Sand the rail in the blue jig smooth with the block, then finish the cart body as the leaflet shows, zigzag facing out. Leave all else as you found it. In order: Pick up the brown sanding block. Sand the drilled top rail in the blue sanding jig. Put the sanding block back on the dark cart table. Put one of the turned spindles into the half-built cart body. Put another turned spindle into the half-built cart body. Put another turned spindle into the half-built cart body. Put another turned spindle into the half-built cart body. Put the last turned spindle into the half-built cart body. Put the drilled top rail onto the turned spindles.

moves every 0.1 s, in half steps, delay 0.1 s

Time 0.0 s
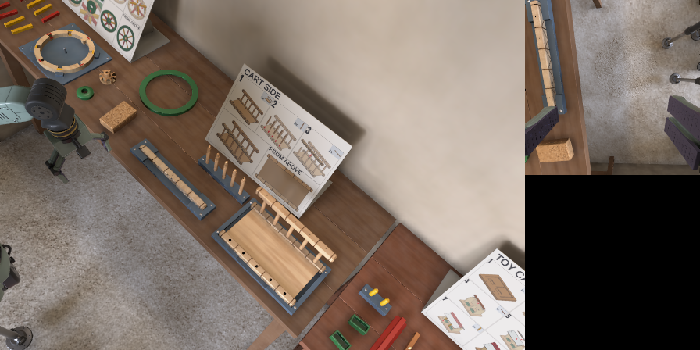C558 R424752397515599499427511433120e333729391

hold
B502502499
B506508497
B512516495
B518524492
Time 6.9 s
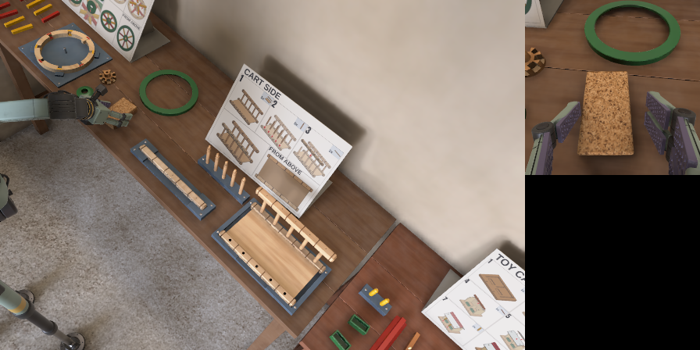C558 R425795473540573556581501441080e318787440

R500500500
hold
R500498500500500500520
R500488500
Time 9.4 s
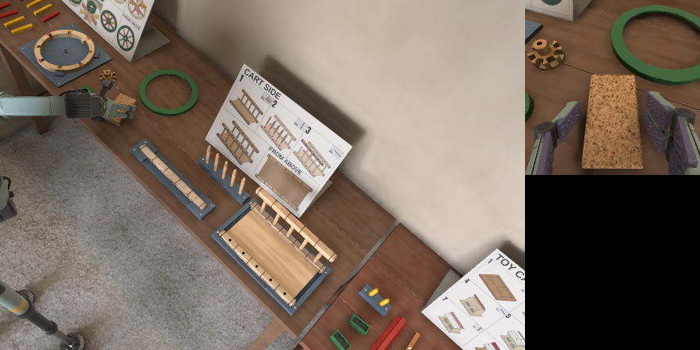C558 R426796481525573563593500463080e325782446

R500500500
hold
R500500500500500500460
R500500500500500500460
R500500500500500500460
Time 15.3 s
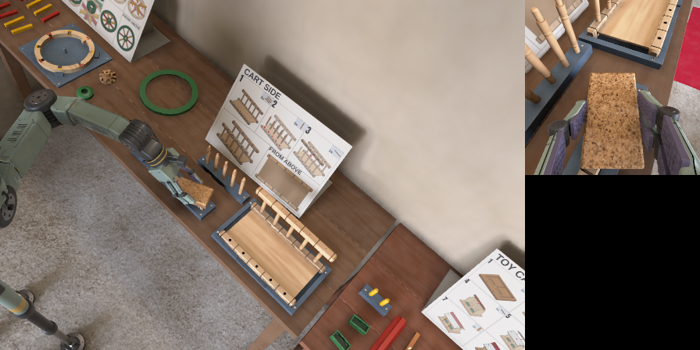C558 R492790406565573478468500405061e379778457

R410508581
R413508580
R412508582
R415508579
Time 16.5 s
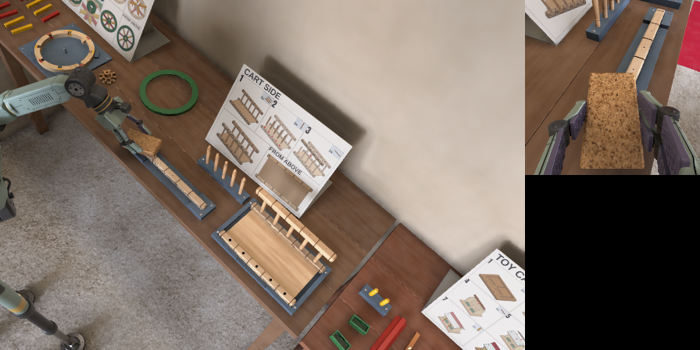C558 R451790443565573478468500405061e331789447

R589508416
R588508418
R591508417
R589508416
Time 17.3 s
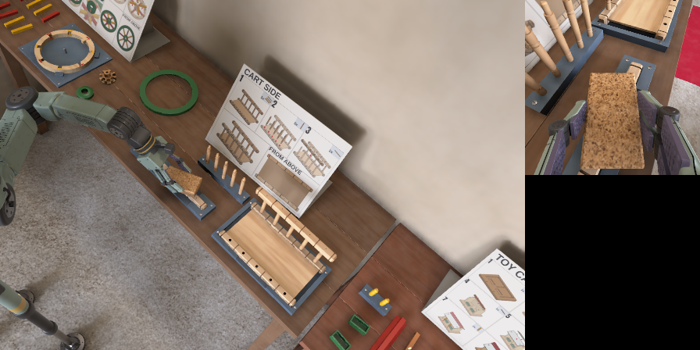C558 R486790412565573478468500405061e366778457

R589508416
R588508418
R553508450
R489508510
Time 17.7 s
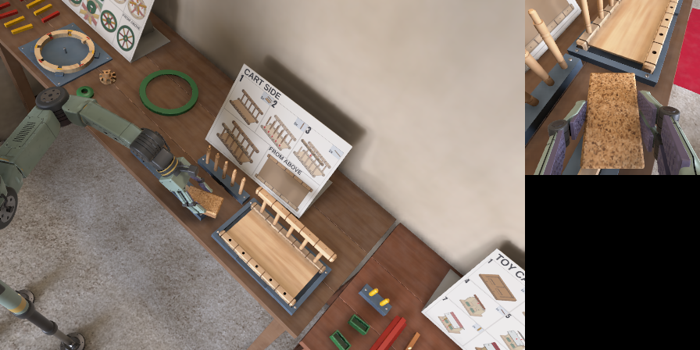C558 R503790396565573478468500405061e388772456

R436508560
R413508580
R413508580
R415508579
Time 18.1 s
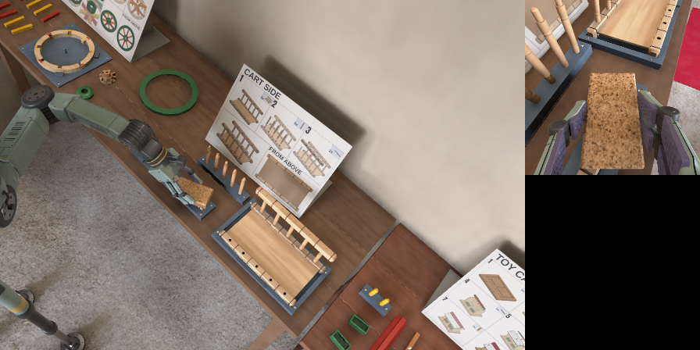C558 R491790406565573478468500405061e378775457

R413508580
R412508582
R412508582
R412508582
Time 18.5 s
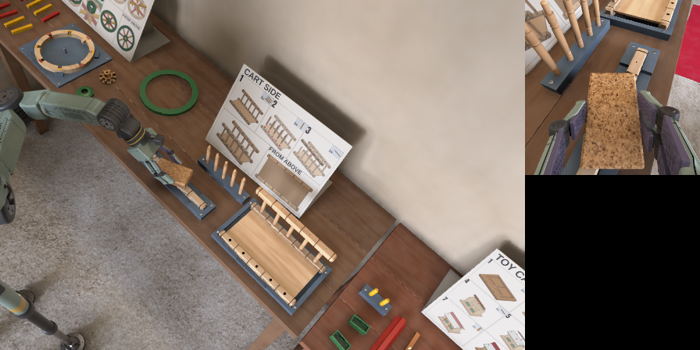C558 R474790422565573478468500405061e356779456

R412508582
R414508581
R414508581
R413508580
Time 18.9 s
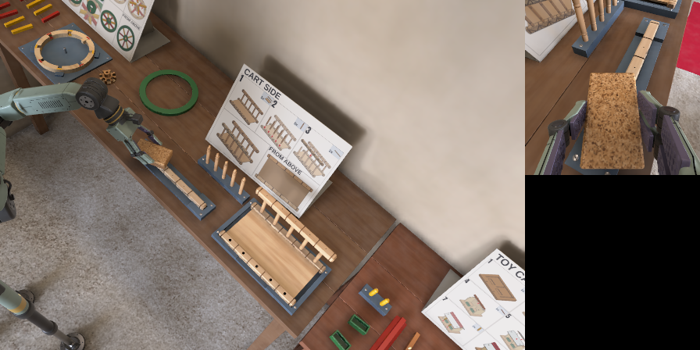C558 R457790438565572478468500405061e337784451

R428508565
R460508536
hold
hold
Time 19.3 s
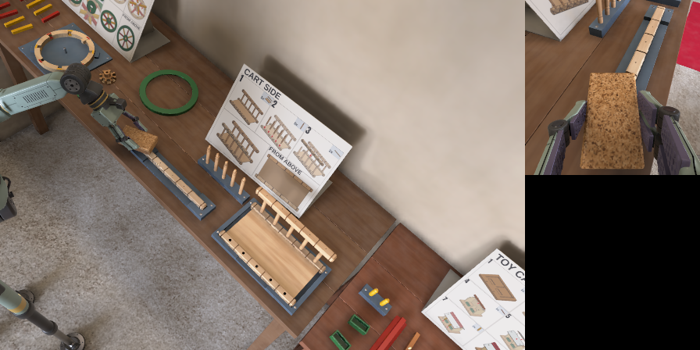C558 R446790448566572477468499405061e327788445

R504508497
R534508472
R566510441
R587510420
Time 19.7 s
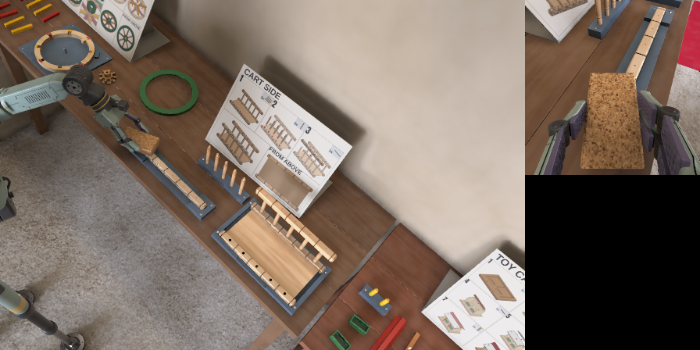C558 R449790445565573478468500405061e328787446

R590512415
R588512418
R588512418
R589512416
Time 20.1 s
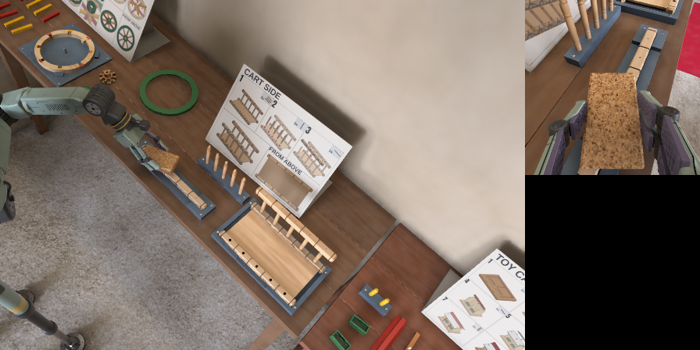C558 R467790429565573478469500405061e343782453

R590512415
R590512415
R590512415
R592512416
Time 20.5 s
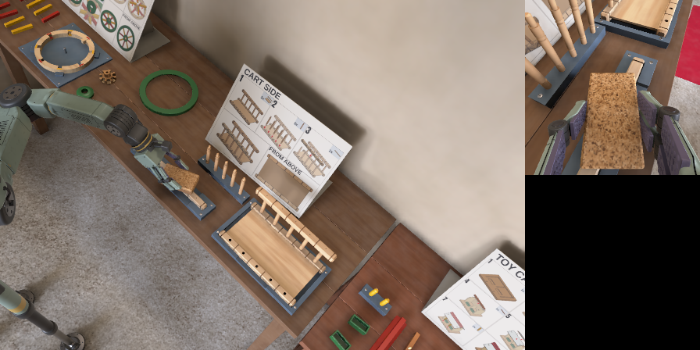C558 R484790413565573478469500405061e362776458

R589512416
R590512415
R577512428
R524512478
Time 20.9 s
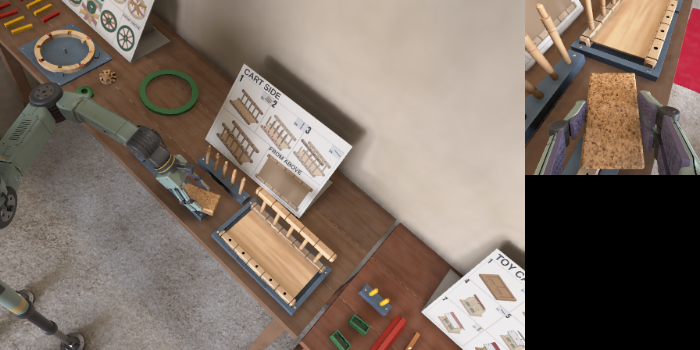C558 R501790398565573478468500405061e385770457

R461510535
R420508575
R413506580
R413506580
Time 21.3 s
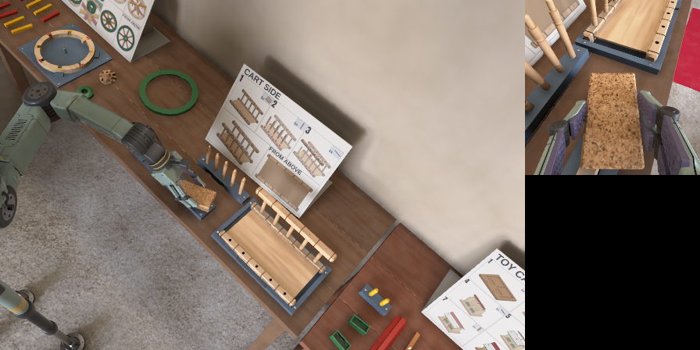C558 R494790404565572478468500405061e380771458

R413504580
R412504582
R415504579
R415504579
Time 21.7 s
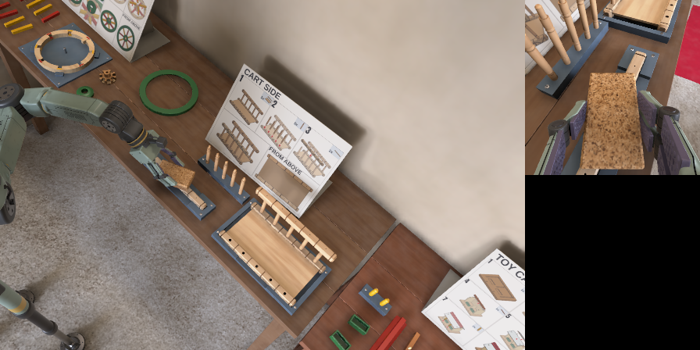C558 R476790420565573478468500405061e357776457

R413504580
R412504582
R415504579
R415504579
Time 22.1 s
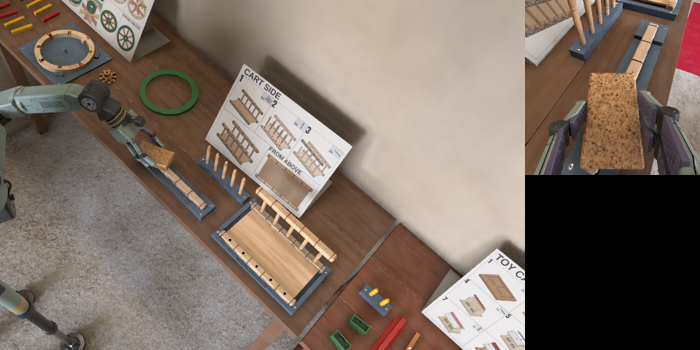C558 R459790436565573478468500405061e338781452

R424506570
R481506517
R543506461
R583508425
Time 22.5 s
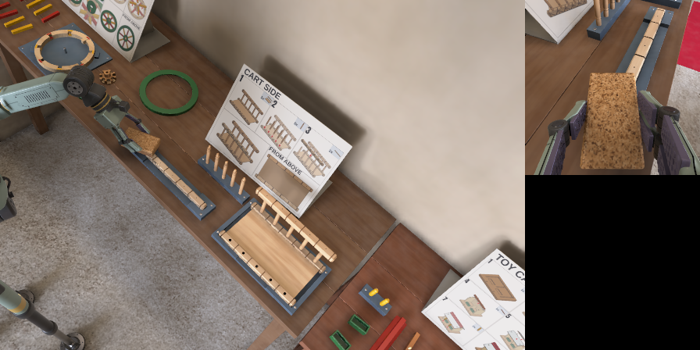C558 R449790445565573478468500405061e328784446

R589510416
R586512419
R589512416
R589512416
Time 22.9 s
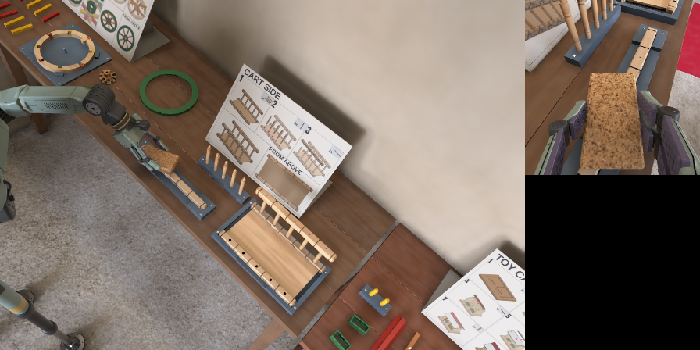C558 R467790429565573478469500405061e341779453

R589512416
R592512416
R590512415
R589512416
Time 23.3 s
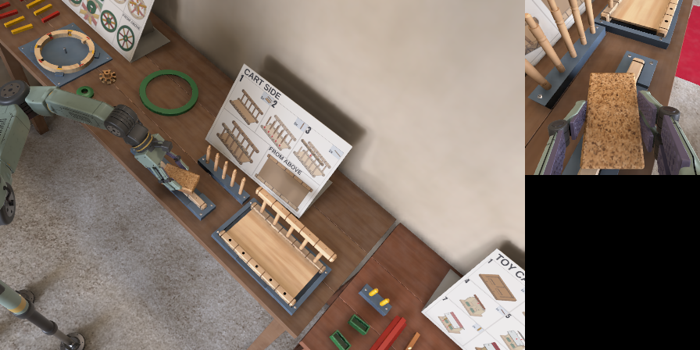C558 R484790413565573478469500405061e361773458

R588512418
R589512416
R579512425
R522512477
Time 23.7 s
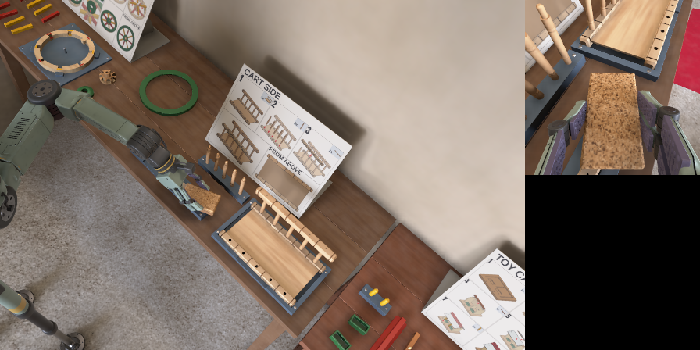C558 R501790398565573478468500405061e384767457

R458510535
R421508573
R412508582
R415506579
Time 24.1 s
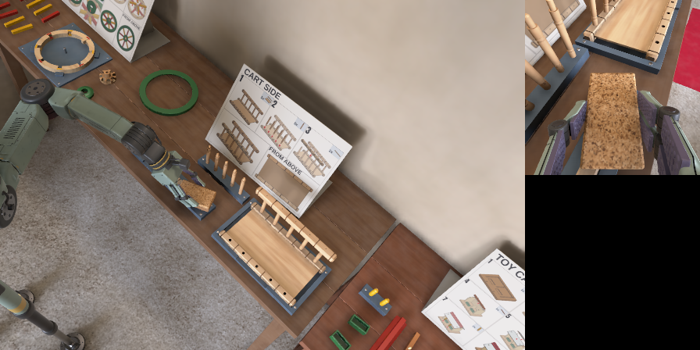C558 R494790404565572478468500405061e379768458

R414506581
R412506582
R413506580
R413506580
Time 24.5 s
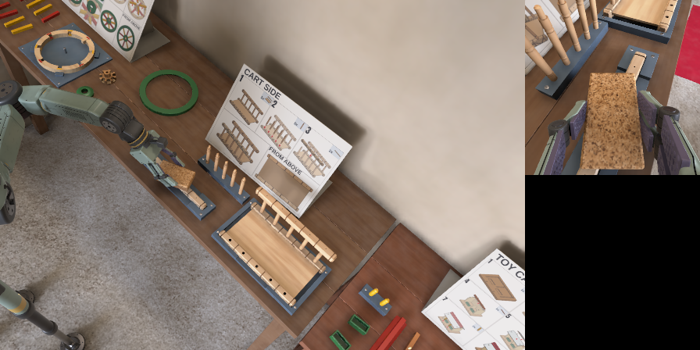C558 R476790420565572478468500405061e356773457

R413504580
R412504582
R414504581
R415504579
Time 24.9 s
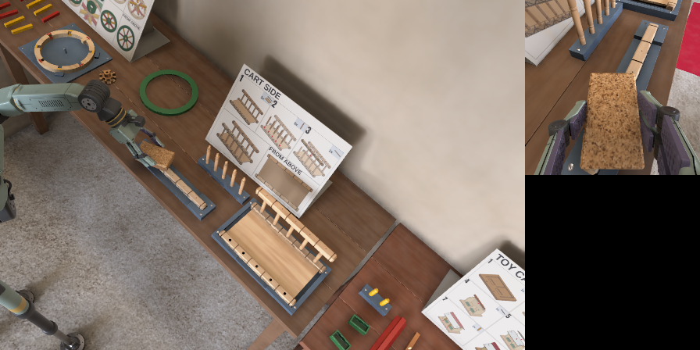C558 R459790436565573478468500405061e337779452

R420504574
R445504549
R480504519
R496504503
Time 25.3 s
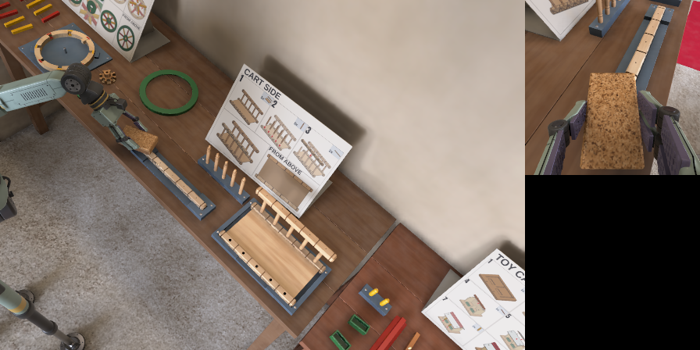C558 R446790448565572478468499405061e325783445

hold
R499500502500498500500
R498498504500494500500
R496496509501486503500
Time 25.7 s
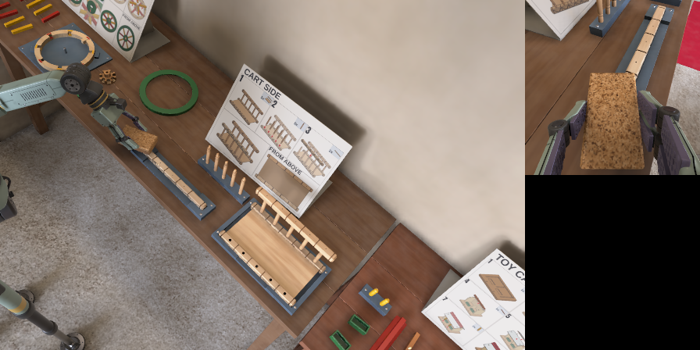C558 R445790448565572478469499405061e325783445

R490488515501472503500
R484482523502460501500
R477484533501450498500
R473492538500446500500
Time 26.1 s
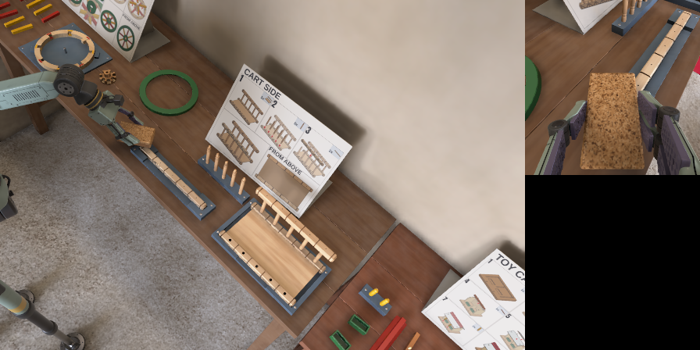C558 R443787452568573493490500400061e321779444

R471498542500442500500
R474498541500444500500
R472500540500444500500
R471500542500442500500
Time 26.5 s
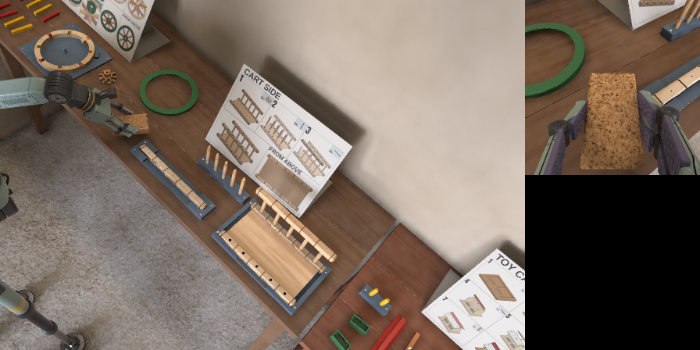C558 R438786461565573520530500405061e313772439

R471502542502442501500
R471502542502442501500
R472500540500442500500
R470502539500444500500
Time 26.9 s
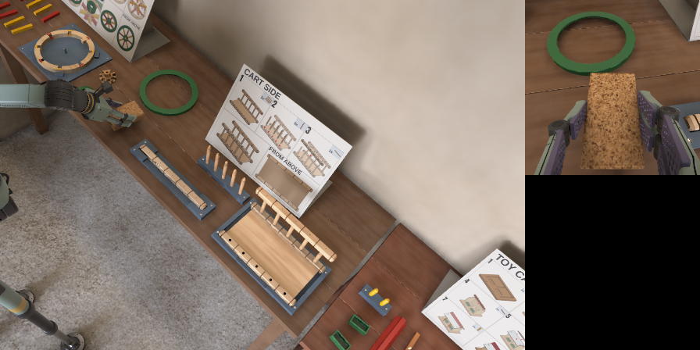C558 R432787469551573545566501425061e312765439

R471512537499450502500
R475526533499458502500
R485538522500476500500
R490542511502490501500
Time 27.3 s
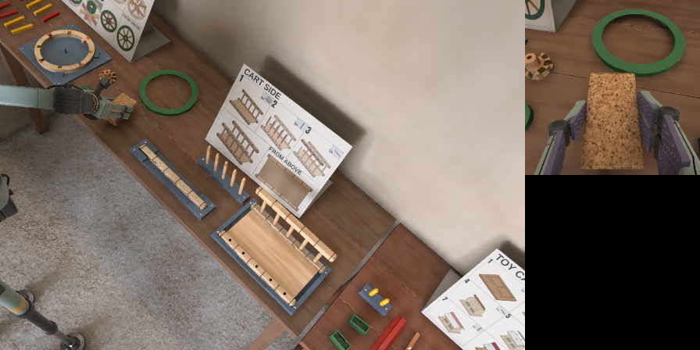C558 R426790476534573559587501450061e316761442

R496536503
R498524499
R500512500
hold
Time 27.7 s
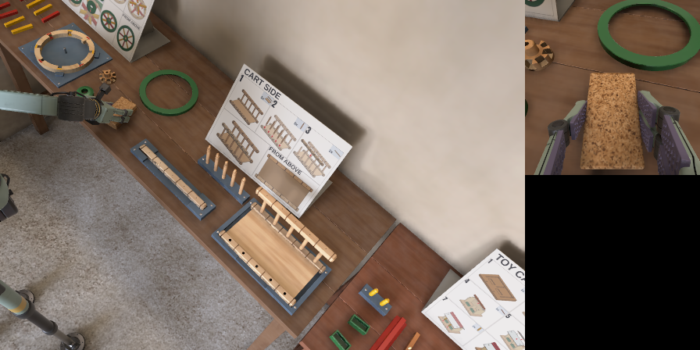C558 R426797477532573560588501452061e316764442

hold
R500502500497500501519
hold
hold
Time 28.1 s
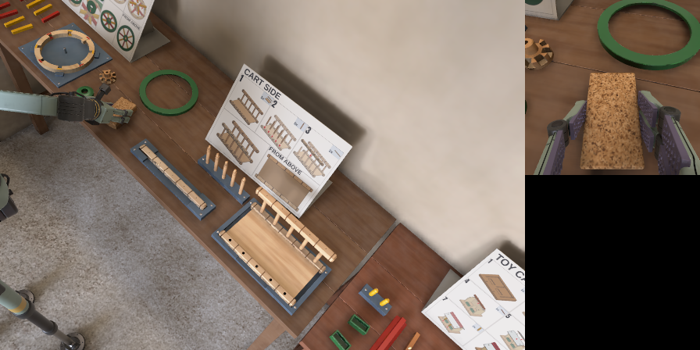C558 R425797477533573560588501452064e316764442

hold
hold
hold
R500498500
R499490497
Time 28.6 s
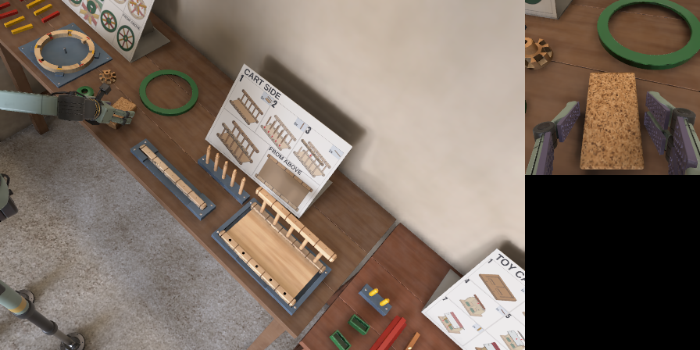C558 R426797477532573560588501452080e316764442

R498476495
R502456487500504500500
R509440476500510500500
R528434456501522498500
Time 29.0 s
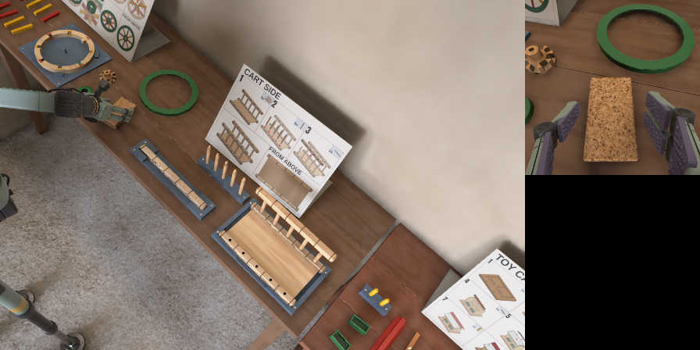C558 R426790475533573559587501450080e316762442

R547440438501534498500
R562450428501544498500
R570458423501548498500
R572462419499550497500
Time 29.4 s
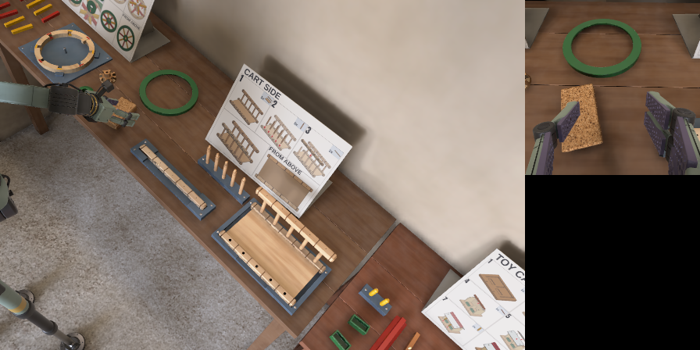C558 R435779463548573550572500430080e319757443

R573462418499552497500
R573462418499554497500
R571462421501552498500
R571462421501552498500
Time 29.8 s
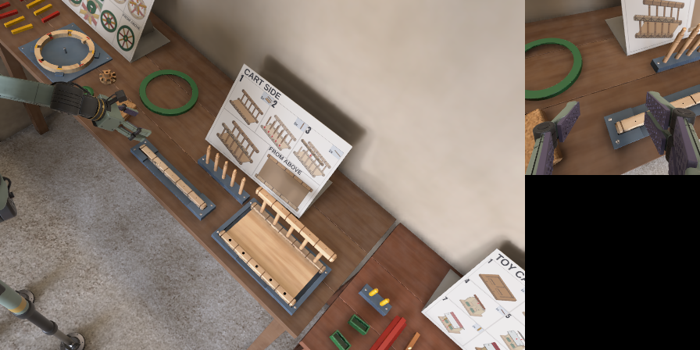C558 R450771446563572529542500409080e327756448

R570462419499552497500
R564466427499546497500
R553472441499538497500
R536480457499526497500
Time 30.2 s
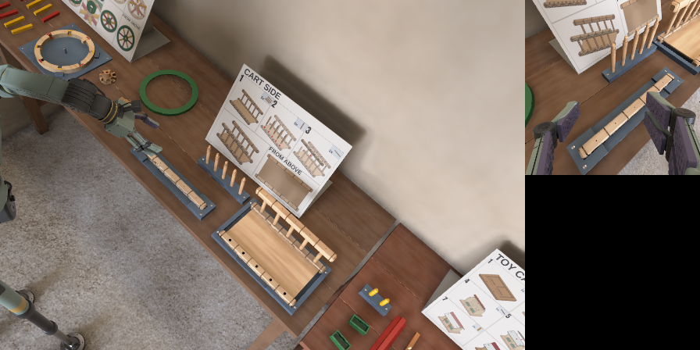C558 R464764430569572507510500400080e341755454

R522488473499516497500
R511496487
R504498497500502500500
R500500500
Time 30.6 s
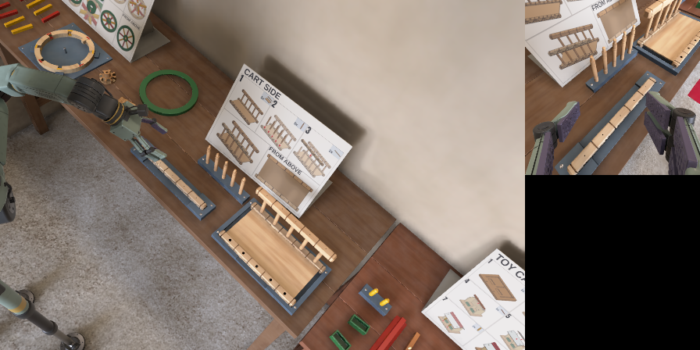C558 R468761425570571499500499400080e347755455

hold
R502502501500500500460
R508506502500496500460
R516514503501490498460
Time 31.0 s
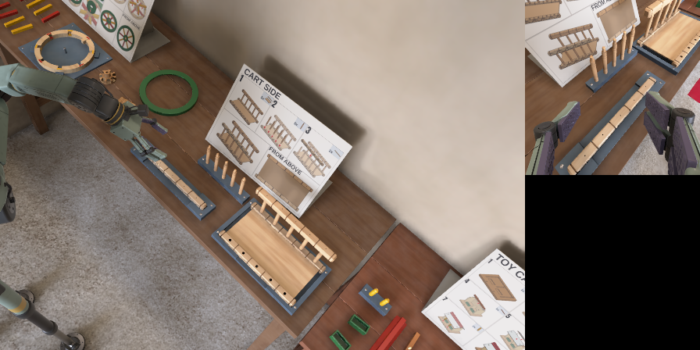C558 R468762425570571499500499400077e348754456

R527526504501482498460
R537536507501474498460
R545542508501470498465e543486507
R548542507501468498500
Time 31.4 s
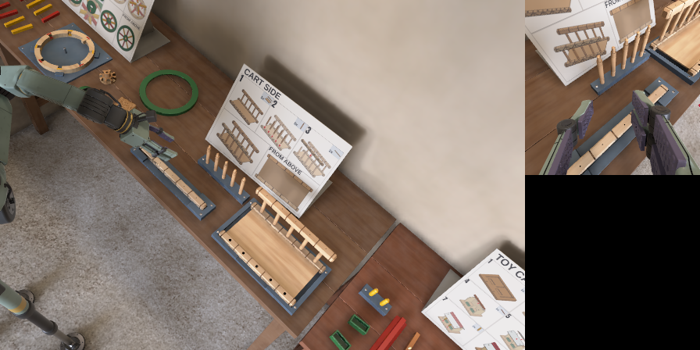C558 R474767427570570510514500401044e351752456

R548542507501468498500
R548542507502468496500
R547542509502468496500
R548544512501470498500
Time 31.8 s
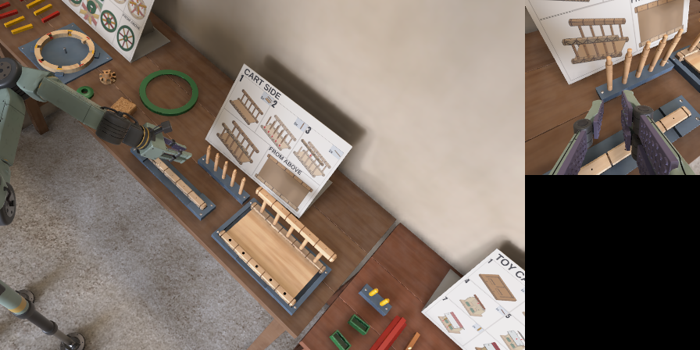C558 R484776428568569526535500406022e364749457

R549540515501476498500
R549538519501482498500
R548534521
R546532524500496500500
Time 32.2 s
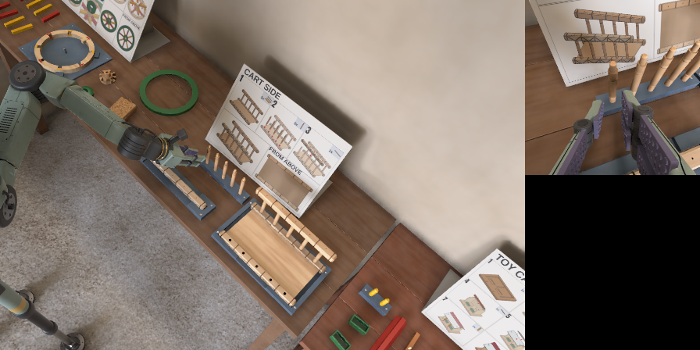C558 R494785431563568536550500413022e377749457

R540526524
R532520520
R524514514
R517510510
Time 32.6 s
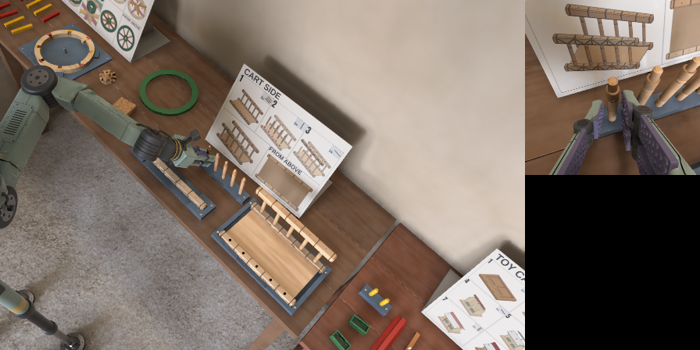C558 R502789436563568537551500414022e384752456

R511506505
hold
R500500500
hold
R500500500500500500478
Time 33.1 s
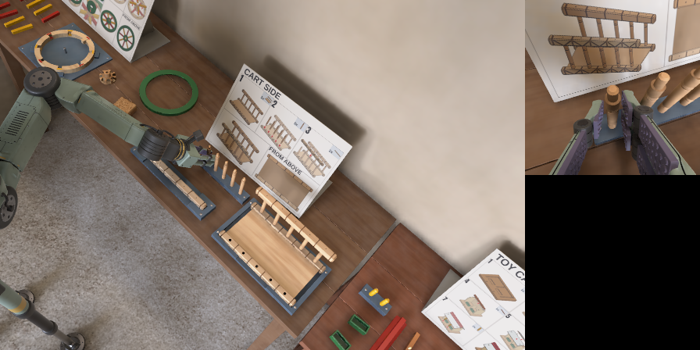C558 R504791437563568537550500414022e385753456

hold
hold
hold
hold
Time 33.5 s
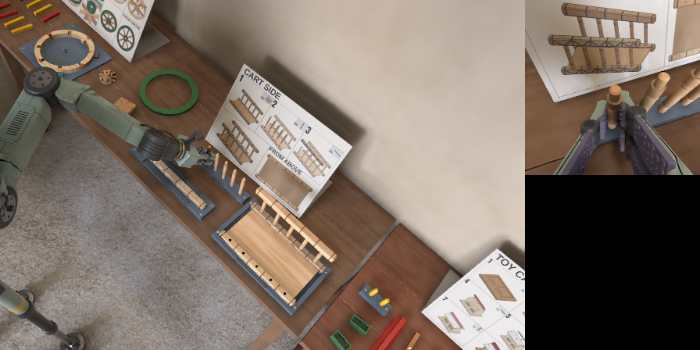C558 R504791437563568537550500414011e385753456

hold
hold
hold
R500498500
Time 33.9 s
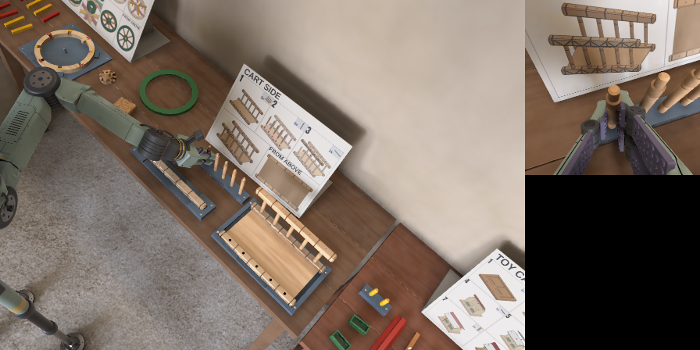C558 R504791437563568537550500414010e385753456

R500490500
R498478499
R491460496
R477450487
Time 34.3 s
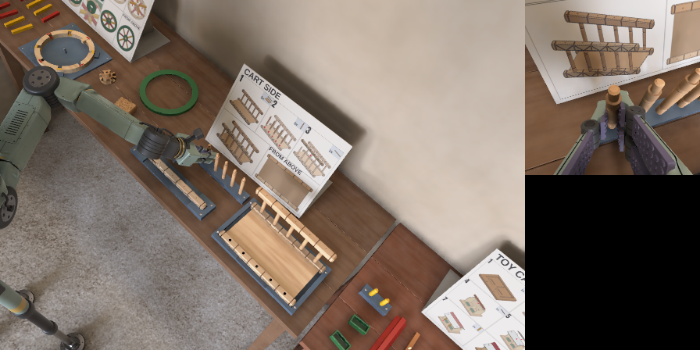C558 R504788437563568537550500414010e385752456

R452460470
R434480453
R455494432
R493496414
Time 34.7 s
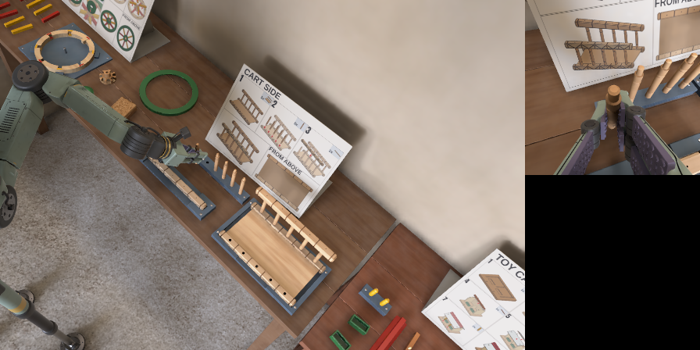C558 R494781430564568537550500414010e380748456

R534498406
R558498412e602472469
R570498414
R569496416
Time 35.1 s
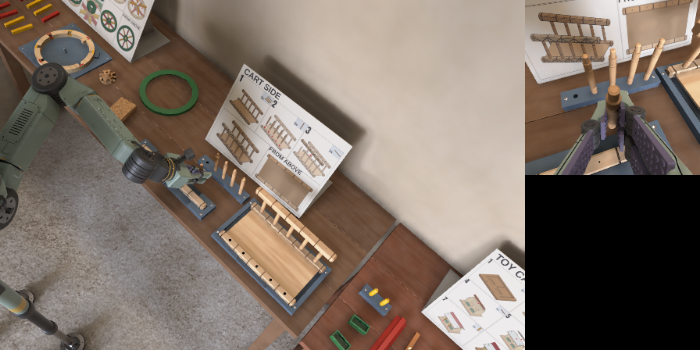C558 R501780411563568537551500414010e395743452

R568496415
R569496413
R569498416
R569498416
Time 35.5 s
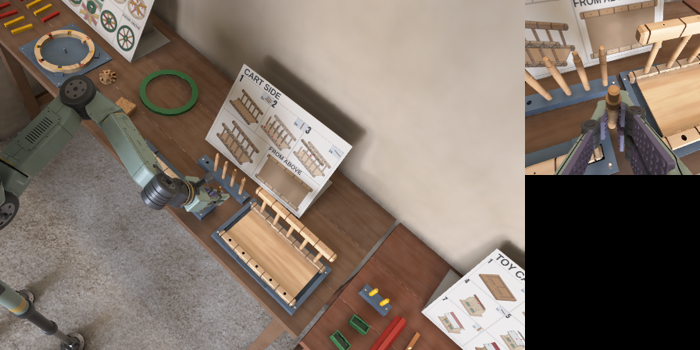C558 R515779394563569537551500414010e416740441

R569496416
R569496416
R569496416
R569496418
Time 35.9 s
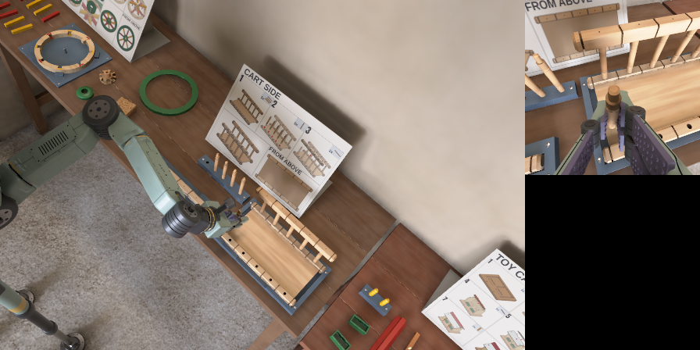C558 R530779376562569537551500414010e433740426

R567496417
R569496418
R569496418
R569498416
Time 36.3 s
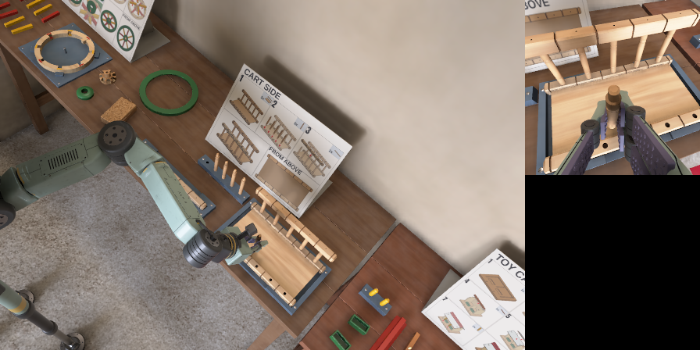C558 R544778359563569537551500414010e446741408

R569498418
R569498418
R563500424
R552504438
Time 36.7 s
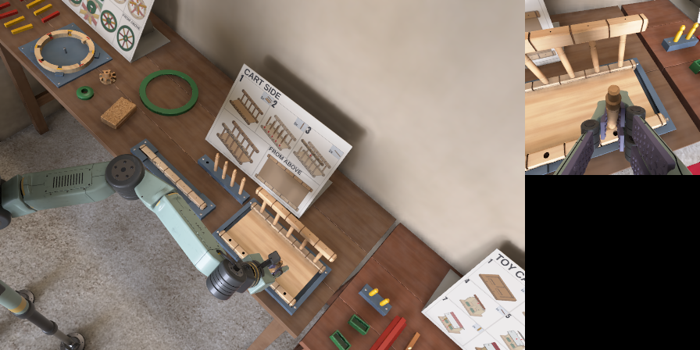C558 R558777341562569537551500414010e455743385

R539514457
R526526473
R515530487
R507524495
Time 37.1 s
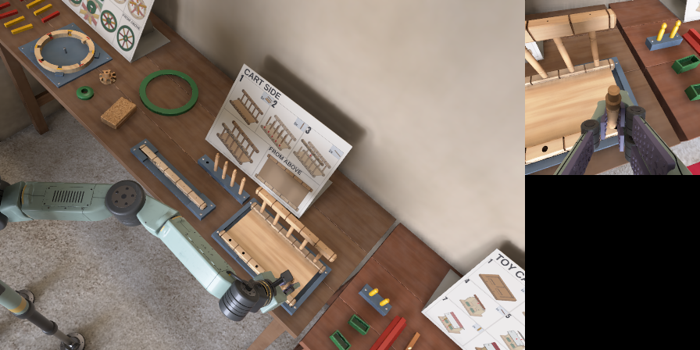C558 R565781333563568537551500414010e457747368

R503514499
hold
hold
hold
R503506499
